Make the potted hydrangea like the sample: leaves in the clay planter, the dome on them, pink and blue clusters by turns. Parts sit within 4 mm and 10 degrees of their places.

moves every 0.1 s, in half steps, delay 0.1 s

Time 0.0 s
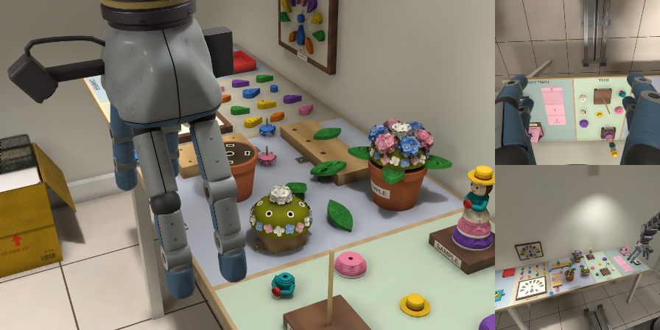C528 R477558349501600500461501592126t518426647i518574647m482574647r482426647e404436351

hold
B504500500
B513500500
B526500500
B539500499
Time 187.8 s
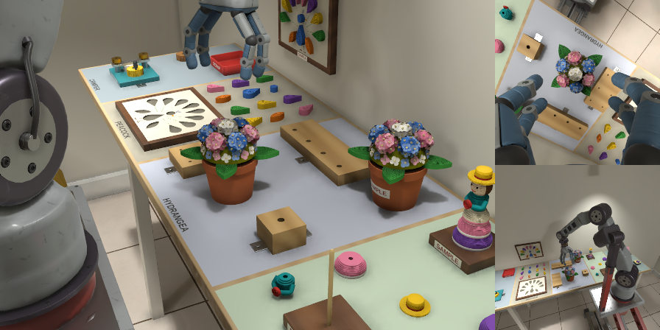C528 R483580495490598486418500557090t518447647i518553647m482553647r482447647e453465434

hold
hold
hold
hold
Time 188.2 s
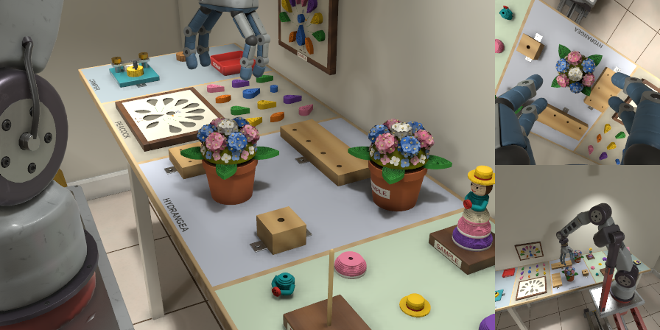C528 R483580495490598486418500557090t518447647i518553647m482553647r482447647e453465434

done
